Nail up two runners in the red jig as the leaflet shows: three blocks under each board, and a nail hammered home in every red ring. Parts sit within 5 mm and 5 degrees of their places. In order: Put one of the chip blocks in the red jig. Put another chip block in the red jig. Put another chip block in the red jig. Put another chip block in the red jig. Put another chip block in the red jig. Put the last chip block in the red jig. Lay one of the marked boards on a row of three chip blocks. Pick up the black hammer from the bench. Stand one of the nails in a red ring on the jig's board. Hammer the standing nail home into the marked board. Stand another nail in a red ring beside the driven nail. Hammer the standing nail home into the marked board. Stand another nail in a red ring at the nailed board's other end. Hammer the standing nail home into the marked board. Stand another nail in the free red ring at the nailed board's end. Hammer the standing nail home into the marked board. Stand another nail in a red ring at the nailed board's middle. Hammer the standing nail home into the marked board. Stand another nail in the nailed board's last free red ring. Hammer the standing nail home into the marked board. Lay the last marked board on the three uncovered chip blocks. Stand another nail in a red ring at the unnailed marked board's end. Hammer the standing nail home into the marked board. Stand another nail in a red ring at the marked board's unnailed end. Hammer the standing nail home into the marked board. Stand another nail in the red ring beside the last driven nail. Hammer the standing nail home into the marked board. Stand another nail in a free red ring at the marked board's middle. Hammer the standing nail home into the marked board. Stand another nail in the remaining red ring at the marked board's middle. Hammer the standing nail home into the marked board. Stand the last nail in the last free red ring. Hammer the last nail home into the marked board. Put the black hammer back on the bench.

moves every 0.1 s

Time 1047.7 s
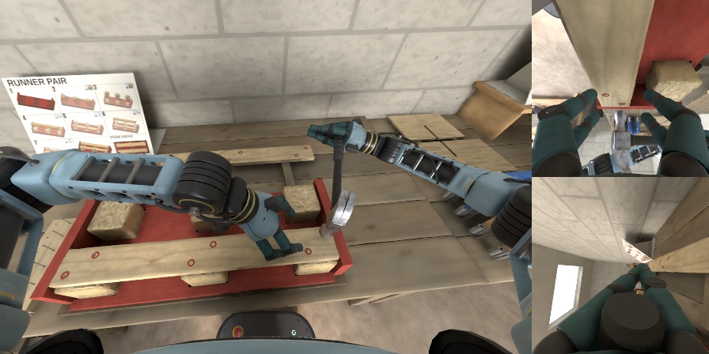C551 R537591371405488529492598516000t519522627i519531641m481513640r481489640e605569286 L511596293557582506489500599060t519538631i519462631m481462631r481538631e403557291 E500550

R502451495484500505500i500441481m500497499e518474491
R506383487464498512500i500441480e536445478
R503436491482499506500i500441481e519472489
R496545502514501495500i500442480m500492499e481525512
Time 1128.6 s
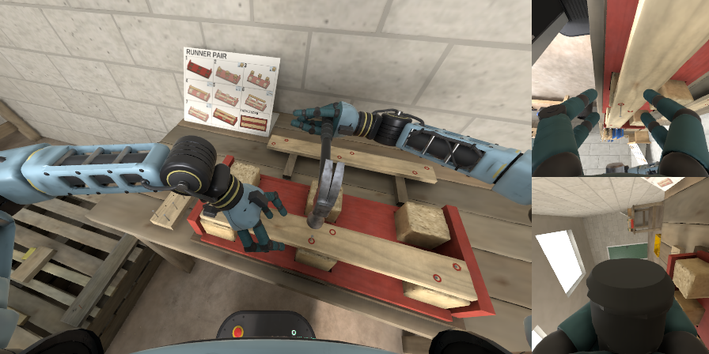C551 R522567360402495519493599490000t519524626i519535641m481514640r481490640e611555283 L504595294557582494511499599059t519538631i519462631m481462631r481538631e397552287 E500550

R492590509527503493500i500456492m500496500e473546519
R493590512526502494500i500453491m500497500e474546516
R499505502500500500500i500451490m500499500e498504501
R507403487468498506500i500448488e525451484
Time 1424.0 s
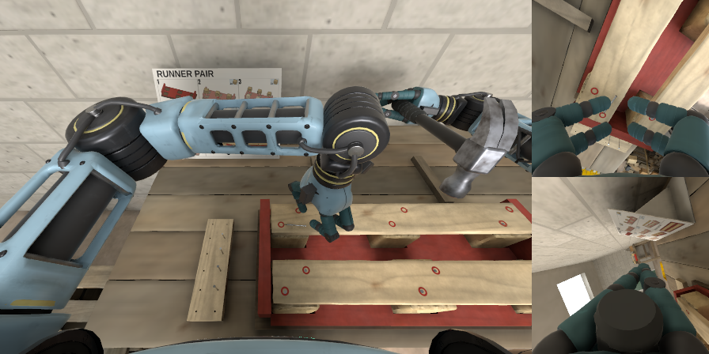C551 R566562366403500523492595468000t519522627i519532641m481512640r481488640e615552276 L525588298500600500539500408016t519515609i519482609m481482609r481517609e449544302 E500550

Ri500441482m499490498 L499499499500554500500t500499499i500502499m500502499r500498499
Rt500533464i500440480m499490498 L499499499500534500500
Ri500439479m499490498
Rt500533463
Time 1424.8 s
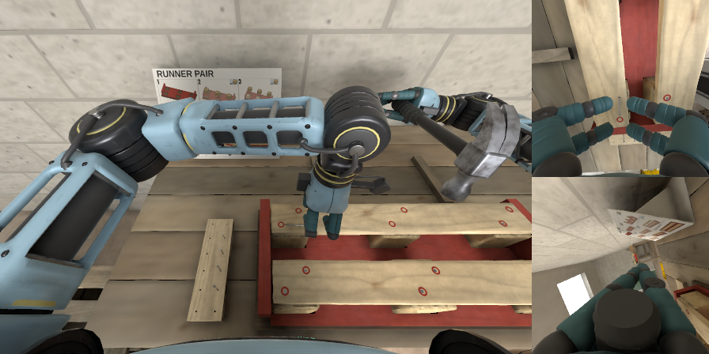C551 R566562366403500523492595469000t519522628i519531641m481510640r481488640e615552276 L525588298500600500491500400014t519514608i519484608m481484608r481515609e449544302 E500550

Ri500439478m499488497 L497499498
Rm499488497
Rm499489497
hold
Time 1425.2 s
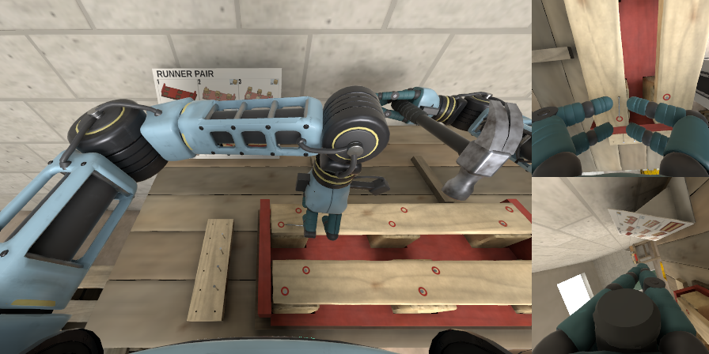C551 R566562366403500523492595468000t519522628i519531641m481509639r481488640e615552276 L524587298500600500491500400014t519514608i519484608m481484608r481515609e449544302 E500550

hold
Rm499491498 L498504499
Rm499491498 L497510499
Rm499491498 L496520500
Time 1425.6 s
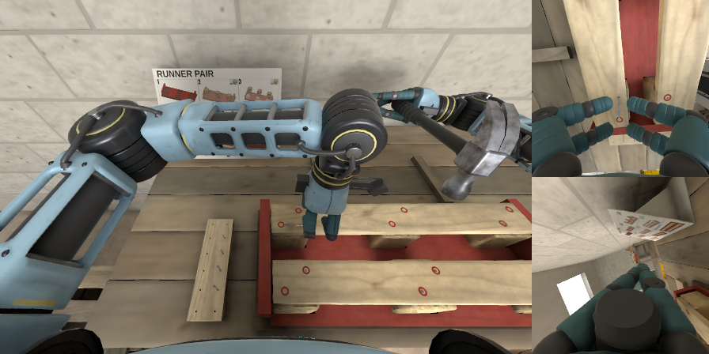C551 R566562366403500523492595468000t519522628i519531641m481511640r481488640e615552276 L524589298500600500491500400014t519514608i519484608m481484608r481515609e449545302 E500550

Rm499489497 L495525500
L496520500500501499500
Rm499489497
Rm499490498
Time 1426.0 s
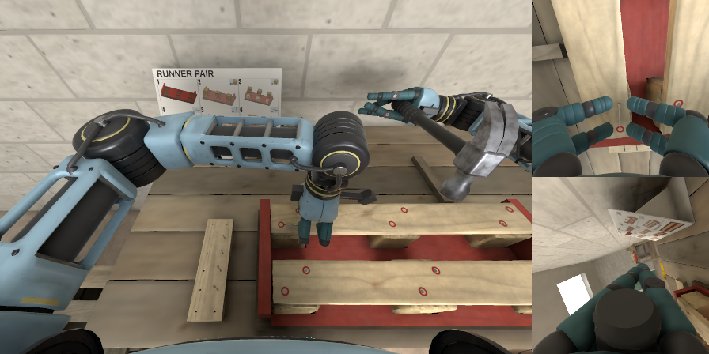C551 R566562366403500523492595468000t519522628i519531641m481509639r481488640e615552276 L523596298500600500491500400014t519514608i519484608m481484608r481515609e447548303 E500550

Rm499490498
Rm499490498
Rm499490498
Rm499490498
hold
Rm499488497
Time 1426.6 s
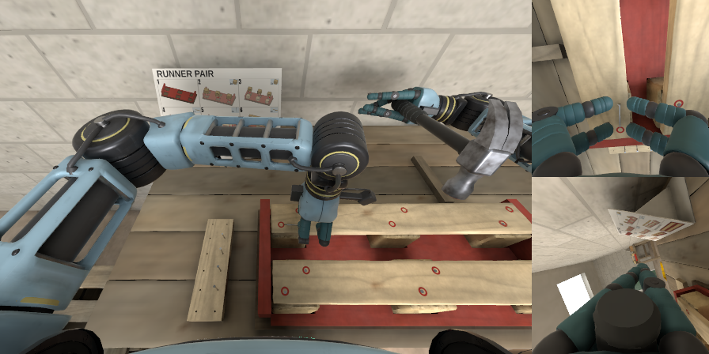C551 R566562366403500523492595468000t519522628i519531641m481515641r481488640e615552276 L523596298500600500490500400014t519514608i519484608m481484608r481515609e447548303 E500550

Rm499487497
Rm499487497 Lt500499500i500501500m500501500r500499500
Rm499486496 L499503499t500498499i500503498m500503498r500497498
L499507499t500498499i500503498m500503498r500497498
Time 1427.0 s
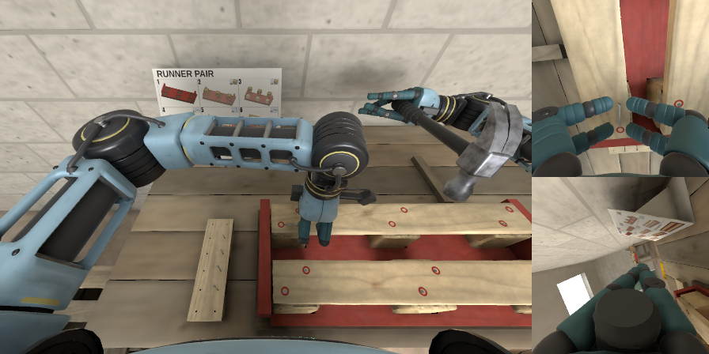C551 R566562366403500523492595469000t519522628i519531641m481510639r481488640e615552276 L523596298500600500490500400012t519513608i519485608m481485608r481514608e447548303 E500550

Rm499488497 L499514500t500501501i500500501m500501501r500501501
Rm499489497 L499519500
Rm499489497 L499518500i500499502m500499502
Rm499490497 L499513499
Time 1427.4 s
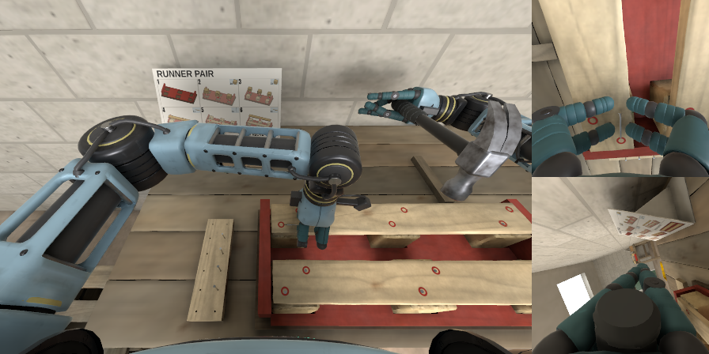C551 R566562366403500523492595468000t519522628i519531641m481507639r481488640e615552276 L523602299500600500490500400012t519514609i519485609m481486609r481514609e447551303 E500550

Rm499491497
Rm499493498
hold
Rm499494499 L499501499t500495500i500505500m500505500r500495500
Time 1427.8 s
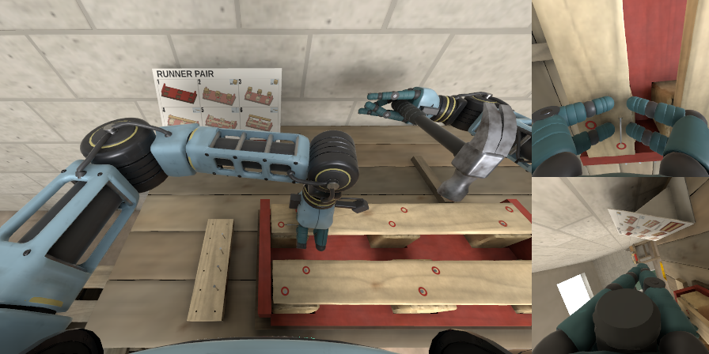C551 R566562366403500523492595469000t519522628i519531641m481508639r481488640e615552276 L523603299500600500490500400012t519514609i519485609m481486609r481514609e447552303 E500550

Rm499493499
Rm499493499 Lt500495500i500505500m500505500r500495500
Rm499491498 Lt500495500i500505500m500505500r500495500
Rm499490498 Lt500495500i500505500m500505500r500496500
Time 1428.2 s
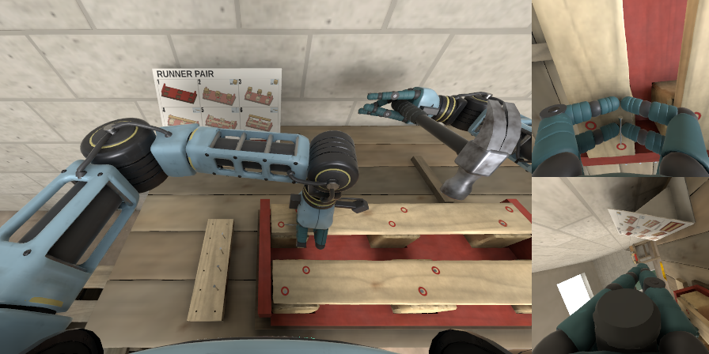C551 R566562366403500523492595468000t519522628i519531641m481513640r481488640e615552277 L523604299500600500490500400001t519508609i519491609m481491609r481509609e447552303 E500550

Rm499490498 Li500505500r500496500
Rm499489498 Lt500499500i500501500m500501500r500499500
Rm499489498 Lt500498498i500504497m500504497r500496497
Rm499487497 Lt500497498
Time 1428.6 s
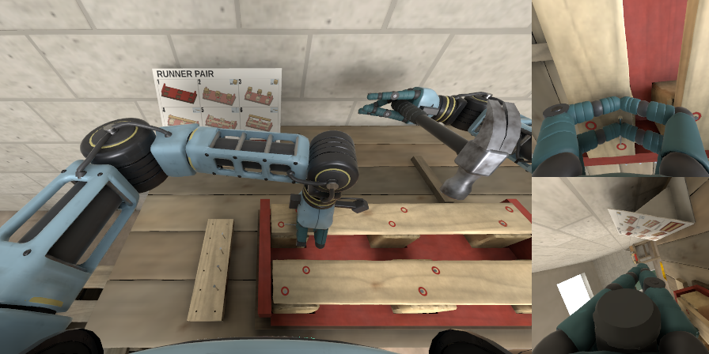C551 R566562366403500523492595468000t519522628i519531641m481515641r481488640e615552276 L523604299500600500490500400000t519506609i519493609m481495608r481505608e447552303 E500550

Rm499487497 Lm500503498r500497498
Rm499487497
Rm499486496
hold
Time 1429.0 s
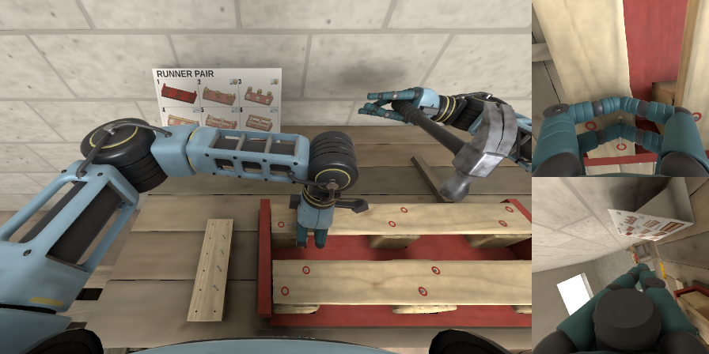C551 R566562366403500523492595468000t519522628i519531641m481509639r481488640e615552276 L523604299500600500490500400000t519505608i519493608m481495607r481505607e447552303 E500550

Rm499487497
Rm499487496
Rm499488497 L499499498
Rm499490497 L499497498
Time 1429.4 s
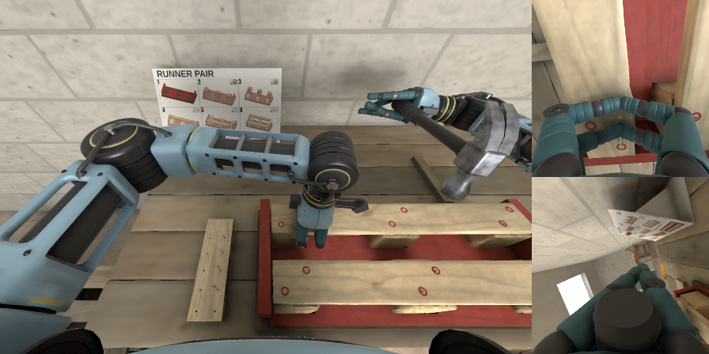C551 R566562366403500523492595468000t519522628i519531641m481507639r481488640e615552276 L523604299500600500490500400000t519505608i519493608m481495607r481505607e447552303 E500550

Rm499490497 L499495499
Rm499491498 L499494499i500504498
Rm499492498 L499494499
Rm499492498 L498494499
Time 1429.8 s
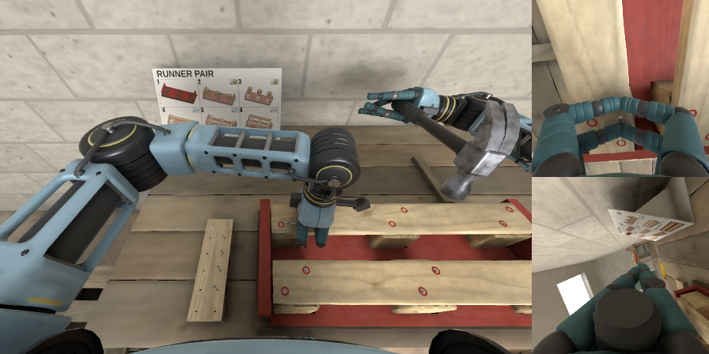C551 R566562366403500523492595468000t519522628i519531641m481509639r481488640e615552276 L524602299500600500490500400000t519505609i519493609m481495607r481505607e447551303 E500550

Rm499491498
Rm499491498
Rm499491498 Lt500499499i500502499m500499500r500500499
Rm499490498 Lr500501500
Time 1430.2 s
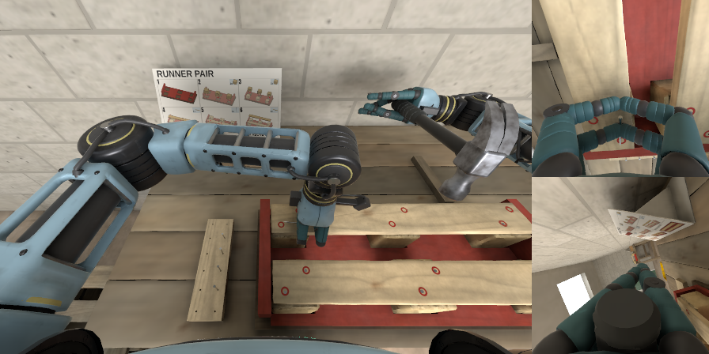C551 R566562366403500523492595468000t519522628i519531641m481511640r481488640e615552276 L523601299500600500490500400000t519506609i519493609m481495607r481505607e447551303 E500550

Rm499489498 Lm500498500
Rm499489497 Lt500499499r500502500
Rm499490498
Rm499488498 Lm500499500
Rm499488497 Lt500499499i500501499
Rm499487497
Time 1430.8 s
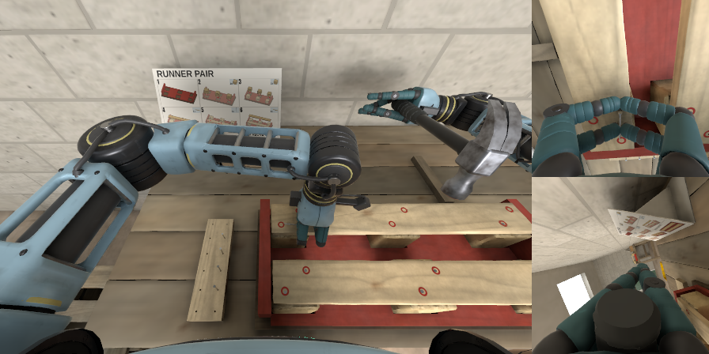C551 R566562366403500523492595468000t519522628i519531641m481515641r481488640e615552276 L523601299500600500490500400000t519506609i519493609m481492608r481507608e447551303 E500550

Rm499487497 Lm500501499
Rm499487497 Lr500499500
Rm499485496 L500500498t500500499m500501500
Rm499487496 L501500498t500503500i500498500m500497501r500503501
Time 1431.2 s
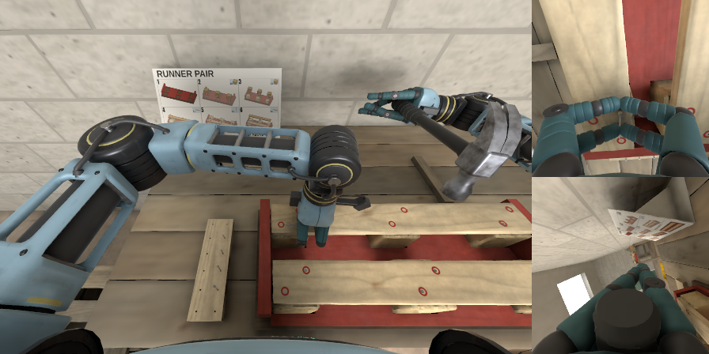C551 R566562366403500523492595469000t519522628i519531641m481509639r481488640e615552276 L523601299500600500490500400000t519506608i519493609m481493608r481507608e447551303 E500550

Rm499488497 L502500498t500508500i500493500m500493501r500507501
Rm499488497 L504500498t500509500i500492500m500492501r500508501
Rm499489497 L506500498
Rm499490497 L507501498t500502500
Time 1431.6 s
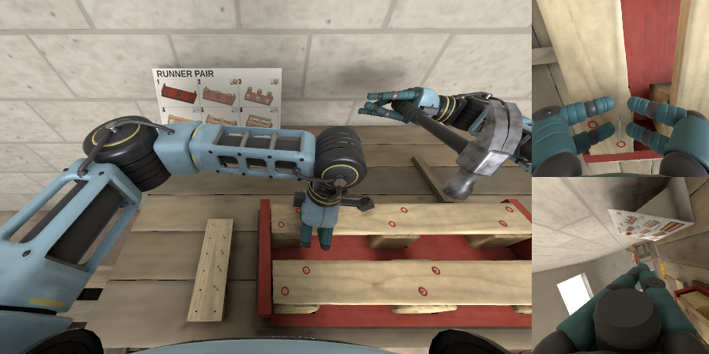C551 R566562366403500523492595468000t519522628i519531641m481507639r481488640e615552276 L525602298500600500490500400014t519515609i519485609m481485609r481515609e448551303 E500550

Rm499491498 L506501498m500499500
Rm499492498
Rm499492498 L501500499i500501500m500501500r500499500
Rm499490497 L499502499
